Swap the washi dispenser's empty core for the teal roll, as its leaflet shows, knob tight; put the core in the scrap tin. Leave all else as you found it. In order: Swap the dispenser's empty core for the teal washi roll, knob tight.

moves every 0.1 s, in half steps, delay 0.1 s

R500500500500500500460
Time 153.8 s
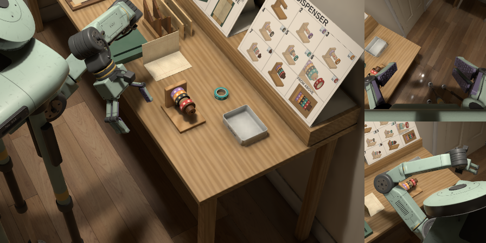C550 R471814518549582470450498413120e455806615

R496492499497504504460
R490478500494512509460
R483464503491520514460
R478456506490526518460
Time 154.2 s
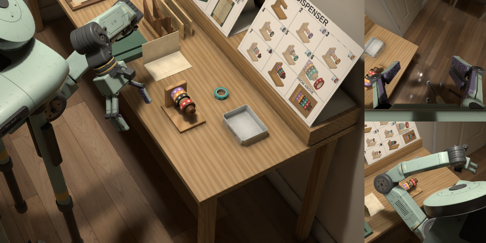C550 R469811518544583465446494416105e456807615

R478458508490528518461
R482460511488530518500e524532491
R482462511488532520500e515526499
R483466513488532520500e502516509
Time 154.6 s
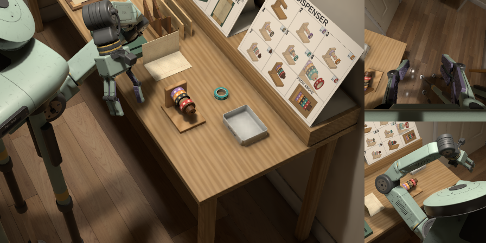C550 R465802520524584451431479431069e460813614

R483466513488530518500e505516505
R485468511487530516500
R486470509486532518500e513520495
R488472510486532518500e506514501
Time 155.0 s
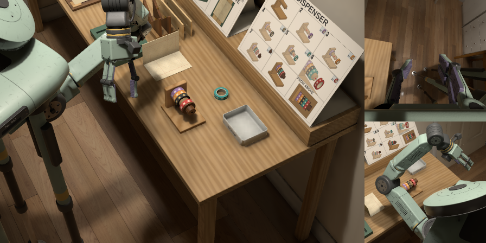C550 R461795522500580440421464451062e462817614

R486470509485532515500e511516494
R486472509485532515500
R486472509485532515500
R486472507485530515500
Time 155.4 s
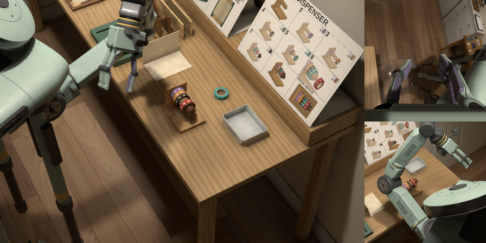C550 R458789525476572435417450475062e465821612

R486470507485530515500
R487470505485532515500
R487470505484532517500
R486472507484532517500
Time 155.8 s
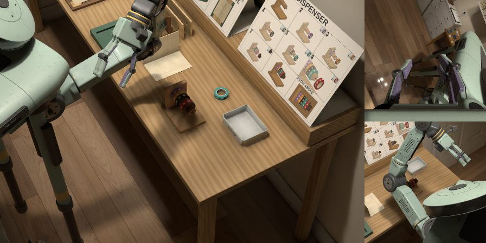C550 R455782526454560435421439501062e470825606

R486472507485532515500
R486472507485532515500
R487472505485530515500
R489470506486532518500
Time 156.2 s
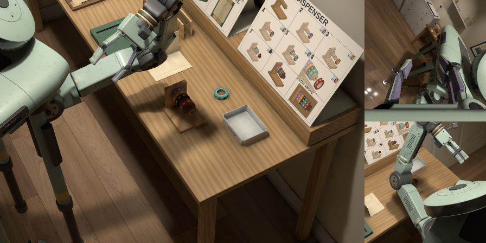C550 R453776528433546442431432526062e475829598

R488472508487532516500
R488472508487532516500
R486474507489532516500e517516444
R488476508489534516500
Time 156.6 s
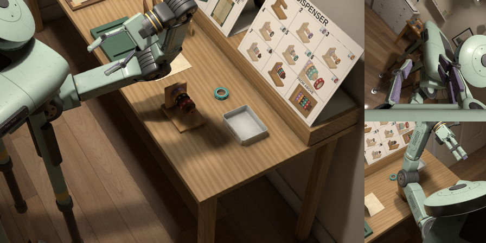C550 R450770530416532456448429547062e478832589

R491476506489534516500
R490476508491534516500
R490480508491534514500
R490484508491534514500
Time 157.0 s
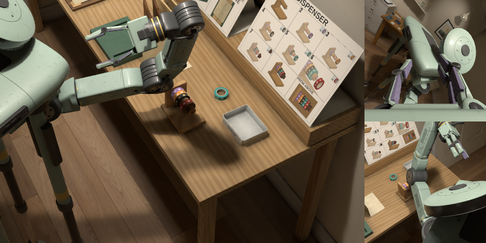C550 R448765531405520476470428563062e481834577

R492484509493536515500
R494486509493536513500e504512431
R496490507494536511500e500516429
R498494508494536511500
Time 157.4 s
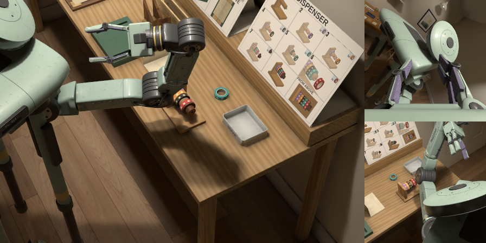C550 R446762533400509501494430572062e482837564

R500498510492536511500
R500500510492538511500
R502506511492536509500
R506510511492536509500
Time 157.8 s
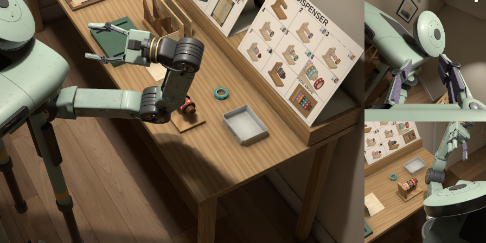C550 R446761535404503527519435574062e482840552

R512514513490536510500
R516518511490536510500
R522526515488536510500
R525532517486536507500
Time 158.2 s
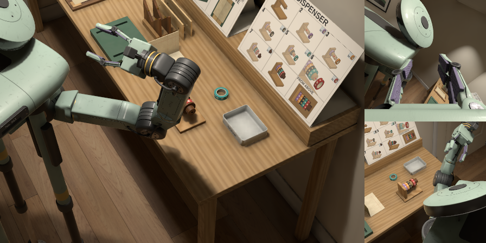C550 R449765538414499551542443570062e480846541

R531538520486534509500
R536544522484534511500
R544550523482532511500
R550554524481532513500e477542452
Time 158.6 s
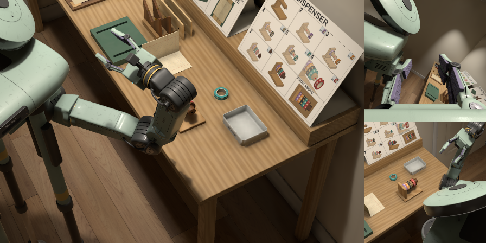C550 R456774542429501571563454563062e477853533

R556560528479530512500e464548436
R560564528477528512500e455544428
R565572530475528511500e448538424
R568576528476528509500e446528426
